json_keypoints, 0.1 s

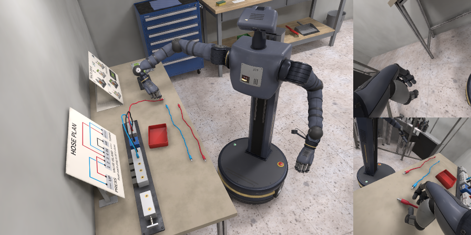R 301 -581 887, -17 5 -98, 27 96 0, 11, tips 18 28 106, 17 66 108, 6 43 74, -10 40 66, -22 39 59. L 201 363 659, 0 0 -100, -100 0 0, 15, tips 15 -32 124, 21 -62 125, 4 -62 126, -12 -63 122, -28 -65 109. Base. Camera 1255 518 1936, -53 -53 -66, -61 78 -13
{"right": {"points": [321.7, -587.1, 1005.2, 297.1, -596.0, 887.1, 305.6, -565.9, 887.2], "thumb": [17.6, 28.3, 106.4], "index": [17.4, 65.9, 107.6], "middle": [6.3, 43.1, 74.0], "ring": [-9.8, 39.9, 66.2], "little": [-21.7, 39.5, 59.5]}, "left": {"points": [201.0, 363.2, 779.1, 183.4, 363.1, 659.1, 218.5, 363.1, 659.1], "thumb": [15.1, -31.7, 124.2], "index": [21.0, -61.8, 125.5], "middle": [4.1, -61.8, 125.6], "ring": [-12.5, -62.8, 121.7], "little": [-27.7, -64.9, 109.2]}, "base": [0.0, 0.0, 0.000]}

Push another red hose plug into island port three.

{"right": {"points": [319.4, -584.9, 1000.3, 297.1, -594.2, 881.7, 306.0, -564.0, 881.8], "thumb": [17.5, 27.5, 106.3], "index": [17.4, 65.9, 107.5], "middle": [6.3, 43.2, 74.2], "ring": [-9.8, 39.8, 66.2], "little": [-21.6, 39.5, 59.5]}, "left": {"points": [201.4, 363.0, 778.9, 183.7, 362.9, 658.9, 218.9, 362.9, 658.8], "thumb": [15.4, -31.1, 124.8], "index": [21.0, -61.7, 125.5], "middle": [4.1, -61.9, 125.7], "ring": [-12.5, -63.0, 121.8], "little": [-27.7, -65.2, 109.0]}}
